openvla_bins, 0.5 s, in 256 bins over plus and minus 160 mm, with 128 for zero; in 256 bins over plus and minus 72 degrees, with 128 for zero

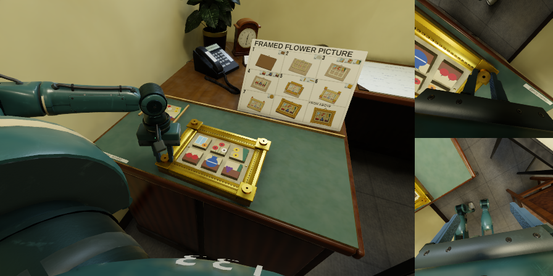R 355 114 214, 0 73 68, 80 41 -44, 110. L -131 60 611, 0 73 69, -100 1 -1, 27. Base. Head 37 43. Camera 1277, 0 -73 -68

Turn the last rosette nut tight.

128 128 128 128 128 128 255 128 128 128 127 168 165 0 128 128 128 128 128
